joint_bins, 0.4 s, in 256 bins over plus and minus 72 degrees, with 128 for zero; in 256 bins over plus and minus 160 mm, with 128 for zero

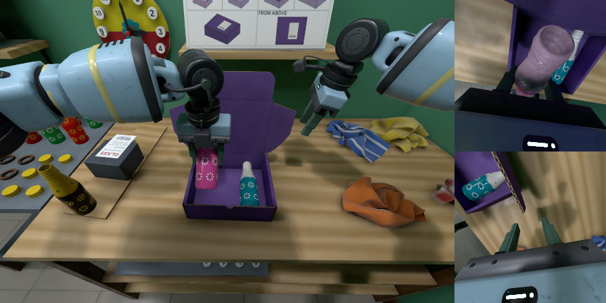R joints 130 37 -86 77 99 -89 -37, 622 -216 973, 9 18 -98, 98 -21 5, 46. L joints 133 18 -94 88 -79 90 -112, 528 49 932, 0 1 -100, -3 -100 -1, 53. Torso joints 344. Base. Head 0 43. Camera 217 0 1250, 73 0 -68, 0 -100 0

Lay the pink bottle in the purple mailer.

128 128 128 128 128 128 128 106 118 127 123 127 119 120 127 109 128 128 128 128 128 128
